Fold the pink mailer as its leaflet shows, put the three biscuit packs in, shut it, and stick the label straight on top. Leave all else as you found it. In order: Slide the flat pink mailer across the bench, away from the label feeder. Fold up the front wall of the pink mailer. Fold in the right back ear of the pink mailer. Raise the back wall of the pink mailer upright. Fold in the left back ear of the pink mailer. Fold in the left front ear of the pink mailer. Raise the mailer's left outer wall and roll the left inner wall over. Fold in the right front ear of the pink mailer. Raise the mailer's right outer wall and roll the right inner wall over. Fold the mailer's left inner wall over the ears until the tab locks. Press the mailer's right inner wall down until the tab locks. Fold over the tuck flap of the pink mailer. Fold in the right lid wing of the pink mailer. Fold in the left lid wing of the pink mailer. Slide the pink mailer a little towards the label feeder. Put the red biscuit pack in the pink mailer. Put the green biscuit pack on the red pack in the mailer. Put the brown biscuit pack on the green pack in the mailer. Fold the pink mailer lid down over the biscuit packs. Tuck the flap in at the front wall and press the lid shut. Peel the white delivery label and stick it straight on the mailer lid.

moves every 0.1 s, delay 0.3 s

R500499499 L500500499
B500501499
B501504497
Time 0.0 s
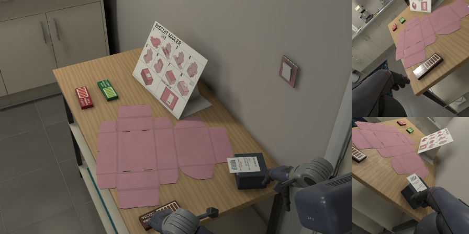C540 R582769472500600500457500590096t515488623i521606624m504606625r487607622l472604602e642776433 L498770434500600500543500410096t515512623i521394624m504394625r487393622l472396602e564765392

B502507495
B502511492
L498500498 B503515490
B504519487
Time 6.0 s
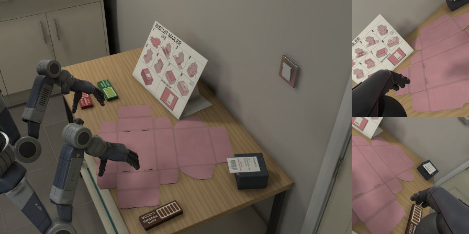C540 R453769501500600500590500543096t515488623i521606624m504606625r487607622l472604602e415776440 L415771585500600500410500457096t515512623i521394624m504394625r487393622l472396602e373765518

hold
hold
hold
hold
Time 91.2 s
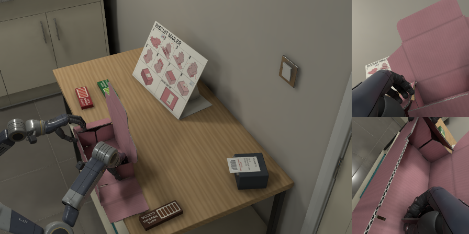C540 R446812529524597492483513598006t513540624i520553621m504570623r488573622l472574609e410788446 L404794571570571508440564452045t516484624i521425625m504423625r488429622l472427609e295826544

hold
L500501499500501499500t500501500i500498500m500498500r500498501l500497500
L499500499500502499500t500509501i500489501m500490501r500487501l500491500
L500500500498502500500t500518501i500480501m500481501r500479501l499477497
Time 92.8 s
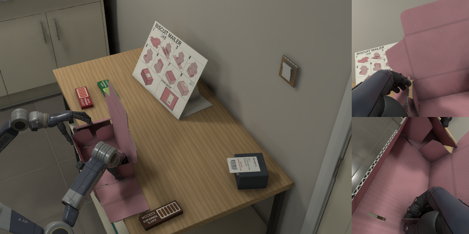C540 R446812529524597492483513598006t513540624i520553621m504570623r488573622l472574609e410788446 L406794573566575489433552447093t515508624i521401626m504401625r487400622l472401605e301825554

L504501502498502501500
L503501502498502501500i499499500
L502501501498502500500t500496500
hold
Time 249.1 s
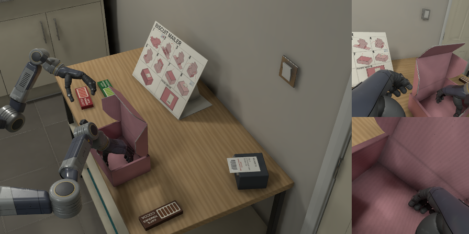C540 R443811550496600498585504552070t515504624i521590625m504590625r487590622l472592608e419756458 L408765596532569436406518472071t515496625i521411626m504410625r487410622l472408608e327796596

Rm499507501 B506500500
Rm499506502 L500500499 B507500500
B508500500
Rm499506502 B508500500
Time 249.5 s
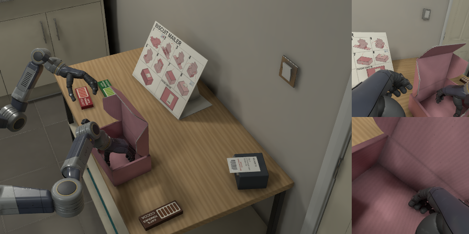C540 R445811551496600498585504552071t515504624i521590625m504591625r487590622l472592608e421756458 L409765597533569436406518472071t515496625i521411626m504410625r487410622l472408608e329796597

B509500500
B510500500
B510500500
Rm500509501 B510500499
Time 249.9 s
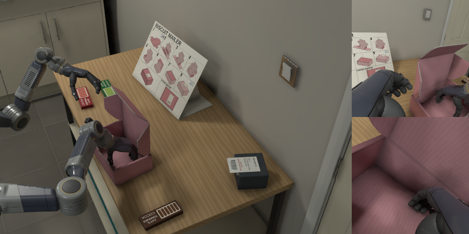C540 R448811552496600498585504553070t515504624i521590625m504589625r487590622l472592608e424756460 L412765598533569436406518472071t515496625i521411626m504410625r487410622l472408608e332796598

B510500499
Rm500510501 B511500500
Rm500511501 B511500501
B510500500
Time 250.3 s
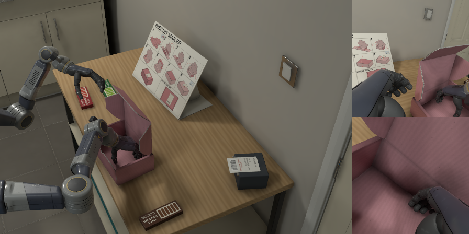C540 R452811554496600498585504552069t515504624i521590625m504587626r487590622l472592608e428756462 L417765600532569436406518472071t515496625i521411626m504410625r487410622l472408608e336796600

Rm499511501 B509500500
Rm499512501 B509500500
B509500500
B508500500
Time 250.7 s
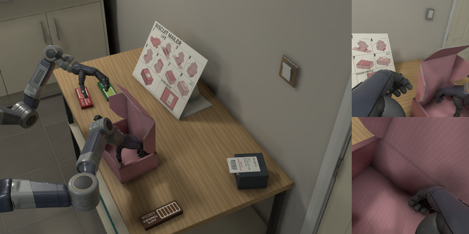C540 R456811556496600498585504552069t515504624i521590625m504588625r487590622l472592608e432756464 L421765602532569436406518472071t515496625i521411626m504410625r487410622l472408608e340796602

B507500500
B506500500
B505500500
B504500500
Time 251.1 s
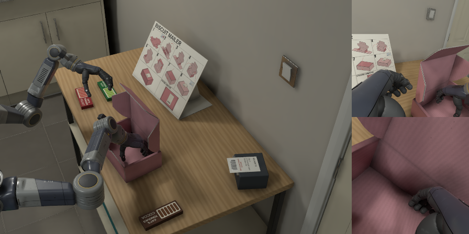C540 R459811558496600498585504553070t515504624i521590625m504589625r487590622l472592608e435756465 L424765604532569436406518472071t515496625i521411626m504410625r487410622l472408608e343796604

B504500500
hold
hold
hold
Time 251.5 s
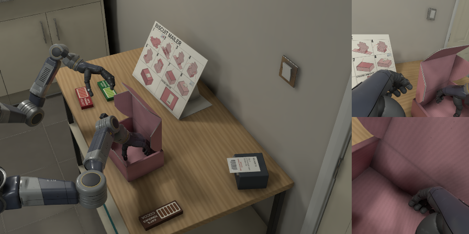C540 R461811559496600498585504553070t515504624i521590625m504589625r487590622l472592608e437756466 L426765605532569436406518472071t515496625i521411626m504410625r487410622l472408608e345796605

hold
hold
R500506498
Rm500506500
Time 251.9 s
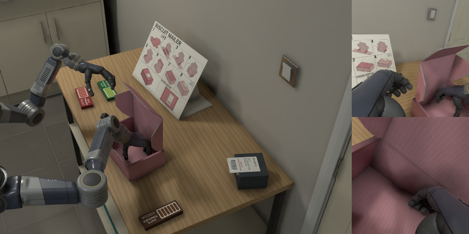C540 R461811559497600498585504552072t515504624i521590625m504592625r487590622l472592608e438756467 L426765605532569436406518472071t515496625i521411626m504410625r487410622l472408608e346796605

hold
Rm500505501
hold
Rm500504501
R500500499500500500500m500504501
R500497499m500503502 L500497499
R500492499e500492501 L500491499e500491500
R499483499m500499500e500483501 L499483499e500483499
R498477499m500497499e500479501 L498477498e500478500
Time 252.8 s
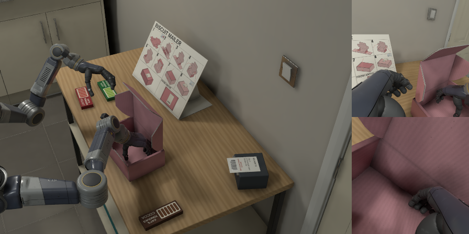C540 R461811559497600498585503552072t515504624i521590625m504593625r487590622l472592608e438756467 L426765605532569436406518472071t515496625i521411626m504410625r487410622l472408608e346796605

R498473499m500496499e500478501 L498474498e502476501
R499474499m500496499e500478501 L499474499e502476501
R500477499e500479501 L500477499e502477501
R500481499e500481501 L500480499e500480500
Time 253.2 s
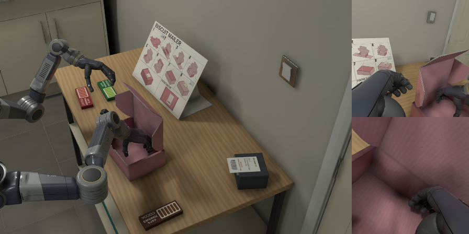C540 R462805559497600498585504552072t515504624i521590625m504593626r487590622l472592608e438750467 L426758605532569436406518472071t515496625i521411626m504410625r487410622l472408608e346790605

R500480499e500481501 L499480499e500480500
R499479499e500481501 L499480499e500480500
R499479499e500481501 L499479499e501480500
R499480499e500481501 L499480499e501480499
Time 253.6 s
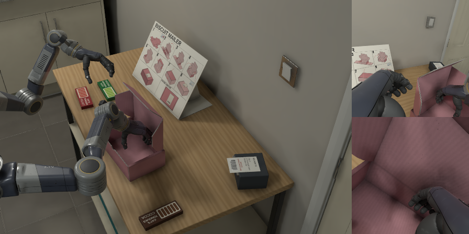C540 R462795559497600498585504552070t515504624i521590625m504590625r487590622l472592608e438740467 L427748605532569436406518472071t515496625i521411626m504410625r487410622l472408608e346780606

R499480499e500480501 L499479499e501479499
R499481499e500481501 L499481498e500480499
R499486499e500484501 L499486498e498484498
hold
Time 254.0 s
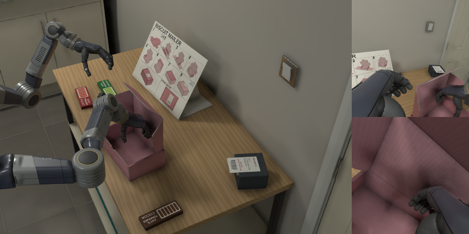C540 R462786559497600498585504552070t515504624i521590625m504589625r487590622l472592608e438731467 L426739605532569436406518472071t515496625i521411626m504410625r487410622l472408608e346771606

hold
R500499499 L500499499
hold
hold
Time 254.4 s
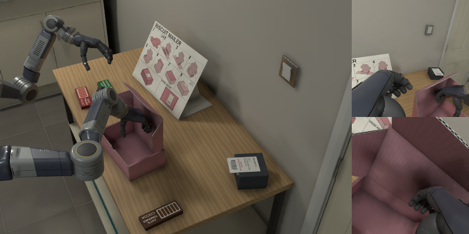C540 R461780559497600498585504553070t515504624i521590625m504589625r487590622l472592608e438724467 L426733605532570436406518472071t515496625i521411626m504410625r487410622l472408608e345765605

R494499491502499500500t500499500m500501500r500501500 L491509508504499502500t500502500i500498500m500498501r500497500l500498499
R489499483504498500500 L483521518507498504500
R484500474506497501500 L477530525510498506500m500498500r500498500
R482500467507496502500e498507456 L474535529512498507500l501500500
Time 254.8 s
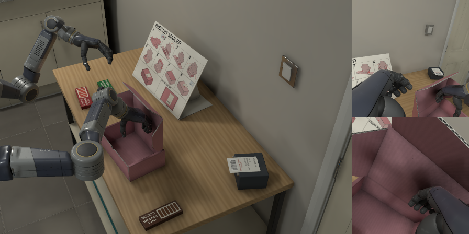C540 R462780559497600498585504552070t515504624i521590625m504589625r487590622l472592608e438725467 L426733605532569436406518472071t515496625i521411626m504410625r487410622l472408608e346765605

R483499461508497503500e494506450 L472537531513497508500
R488499459508497505500 L472538531513497508500
R498496461510496506500 L472537531513497507500
R508492464513495507500i500501500 L473538531513497508500l500499500
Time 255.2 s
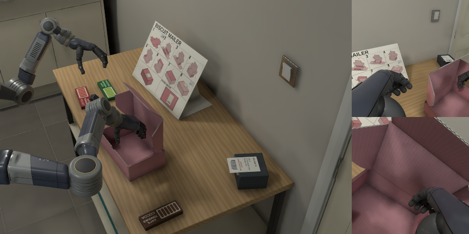C540 R456780549495600506583501556071t515504624i521590625m504590625r487591622l472592608e438727451 L417746616528580447405514471074t515498625i521409626m504408625r487408622l472407607e338768606

R516490469514494508500 L473538531513497508500
R521488473514493508500 L473537532513498508500
R524488476514492507500e482517478 L472538532513498508500
R525488478514492507500e486520489 L472539532513497507500
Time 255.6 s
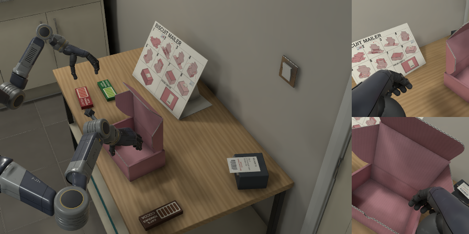C540 R454778533486597521579498561071t515503624i521590625m504590625r487591622l472592608e431733427 L405764631520592465405509469075t515498625i521409626m504408625r487408622l473407608e329773604

R525489479514493507500e490522498 L473538532513497507500
R526489481514493507500e495520505 L474536530512497507500
R528489483513492506500 L478530524510497506500
R528490486512492506500 L484521517508498505500
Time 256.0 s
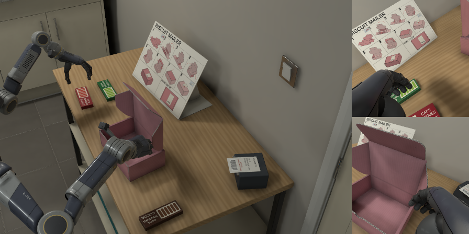C540 R463773524474589537573493568072t515503624i521591625m504590625r487591622l472592608e423741416 L394779644511598481406504467075t515498625i521409626m504408625r487408622l473406607e322777600

R525492489510494505500 L492511509
R520493492508496504500 L497503502
R510495495504498502500
R502498498501499500500
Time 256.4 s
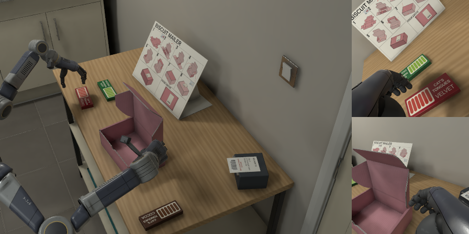C540 R476768516459575551566486574072t515503624i521591625m504590625r487591622l472592608e423748421 L382795658501600499407500463075t515498625i521409626m504408625r487408622l473406607e317780597

hold
hold
hold
hold
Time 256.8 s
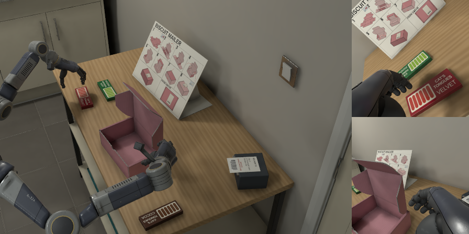C540 R482766514454570555563482576072t515503624i521591625m504590625r487591622l472592608e425748426 L382796658500600500407500463075t515498625i521409626m504408625r487408622l473406607e317780596

L499499500
R498499500 L498498500
hold
hold
R499500499
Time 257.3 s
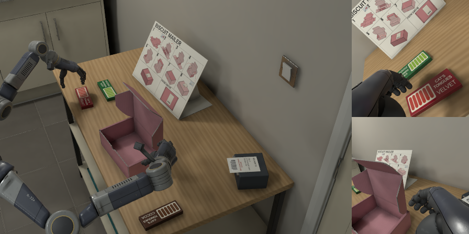C540 R482766514454570555563482576072t515503624i521591625m504590625r487591622l472592608e425748426 L382796659500600500407500463075t515498625i521409626m504408625r487408622l473406607e317780596

hold
L504504497
L513511493
L521520490
L525528489
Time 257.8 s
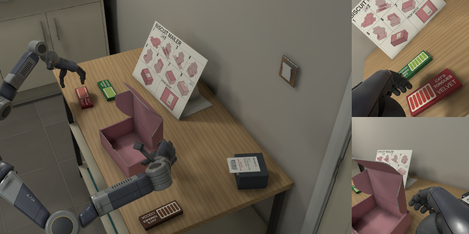C540 R481766514454570555563482576072t515503624i521591625m504590625r487591622l472592608e425749425 L382796659500600500407500463075t515498625i521409626m504408625r487408622l473406607e317780597

L521530490500501500500e504505492
L511526494e500504494
L503517498
L500507499
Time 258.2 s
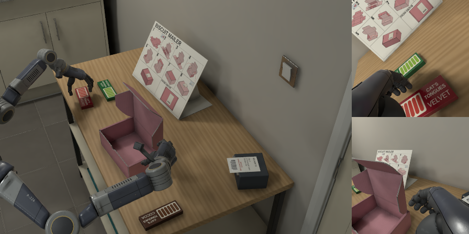C540 R482766514454570555563482576072t515503624i521591625m504590625r487591622l472592608e425749425 L391806654500600500407500463075t515498625i521409626m504408625r487408622l473406607e320782593

L499501499
hold
hold
Lt500492500i500507500m500508500r500508500l500508502
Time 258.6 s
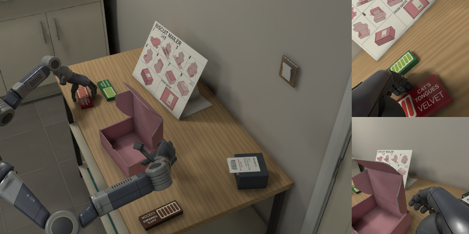C540 R481766514454570555563482576072t515503624i521591625m504590625r487591622l472592608e425749425 L393812654500600500407500464075t515498625i521409626m504408625r487408622l473406607e320784592

Lt500489500i500511500m500512500r500512500l500511502
Lt500489500i500510500m500512500r500512500l500511501
Lt500490500i500510500m500510500r500510500l500509500
Lt500502500i500505500m500501500r500505500l500503500
Lt500497500i500501500r500501500l500502500
